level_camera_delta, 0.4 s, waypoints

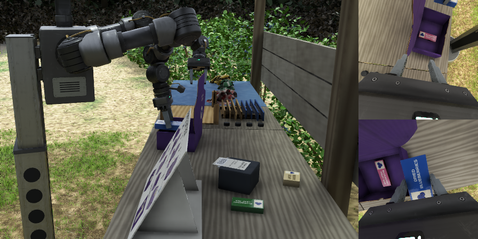R -36 425 1482, 23 97 -1, -14 2 -99, 57. L 95 312 1835, -5 83 -56, -99 2 11, 55. Base. Camera 562, 0 27 96, 100 -1 0

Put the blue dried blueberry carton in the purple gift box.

R520503581501501500498 L500501499500499500500 B500500500
